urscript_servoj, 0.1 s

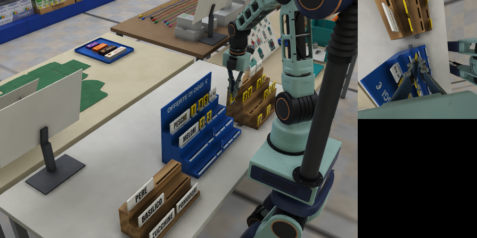R joints 36 14 3 122 -2 44 -122, 355 -218 207, 0 -1 -100, -100 1 0, 4. Torso joints 399. Base. Camera -241 1077 1049, 46 -68 -57, -83 -56 1
servoj([0.6263, 0.2487, 0.0464, 2.1240, -0.0277, 0.7636, -2.1228])
rq_move(248)
set_torso([0.399])
set_base([0.000, 0.000, 0.0000])

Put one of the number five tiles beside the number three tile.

servoj([0.5398, 0.2451, 0.0817, 2.1283, -0.0305, 0.7657, -2.0006])
rq_move(255)
